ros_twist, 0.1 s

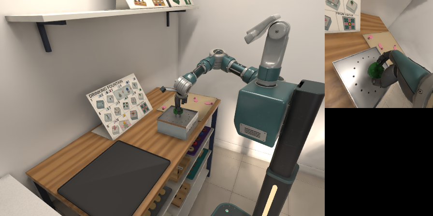R 480 20 1017, 0 0 -100, 67 -74 0, 52, tips 14 14 124, 23 81 125, 6 81 125, -10 43 56, -22 42 51. Base. Camera -127 785 1565, 61 -63 -48, -73 -68 -3

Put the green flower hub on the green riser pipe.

twist: {linear: {x: 0.004, y: -0.004, z: -0.006}, angular: {x: 0.04, y: 0.06, z: -0.19}}
gripper: {position: 0.038}
thumb: {thumb_x: 0.000, thumb_y: -0.029, thumb_z: 0.009}
index: {index_x: 0.008, index_y: 0.020, index_z: 0.005}
middle: {middle_x: -0.002, middle_y: 0.010, middle_z: 0.006}
ring: {ring_x: 0.000, ring_y: 0.000, ring_z: 0.000}
little: {little_x: 0.000, little_y: 0.000, little_z: 0.000}
cmd_vel: {linear: {x: 0.000, y: 0.000}, angular: {z: 0.00}}
